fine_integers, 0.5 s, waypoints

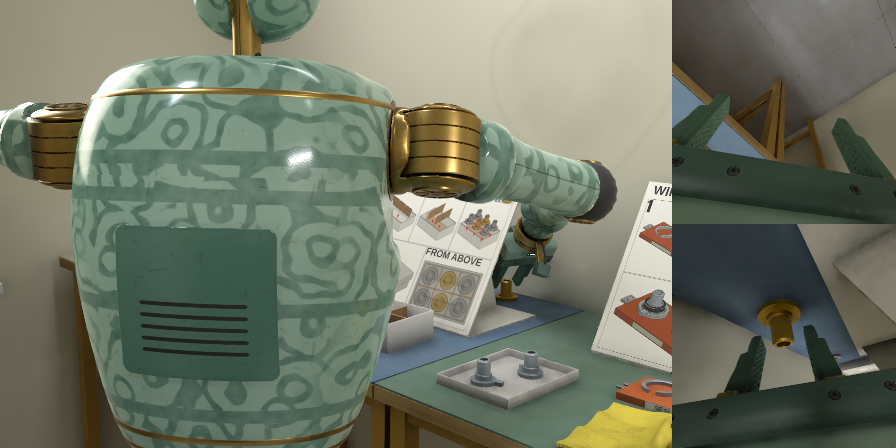R 689 -347 39, 52 31 -79, -51 86 0, 42. L 452 353 96, 0 -1 -100, -1 100 -1, 110. Base. Camera -986 -300 471, 97 17 -19, 17 -99 0
68919,-34693,3870,-6633,24127,2217,4176,45162,35264,9577,126,-31410,165,11000,0,0,0

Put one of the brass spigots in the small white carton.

68621,-34809,4161,-6634,24138,2209,1176,45169,35293,9555,27,-31402,-6,11000,-18,-46,6
